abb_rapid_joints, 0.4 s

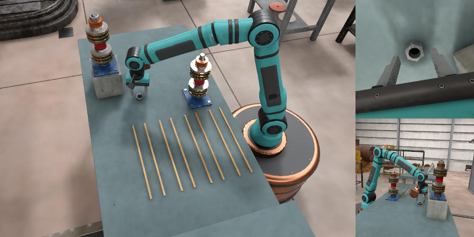R joints 21 16 99 0 65 87, 737 -254 42, 0 0 -100, 95 -30 0, 59. Camera 890 746 1111, -22 -58 -79, -95 30 4
MoveAbsJ [20.6,15.6,99.4,-0.2,64.8,87.1], vmax, fine, tool0;
g_MoveTo 59.5;

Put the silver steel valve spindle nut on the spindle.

MoveAbsJ [20.6,16.5,101.0,-0.3,62.3,87.1], vmax, fine, tool0;
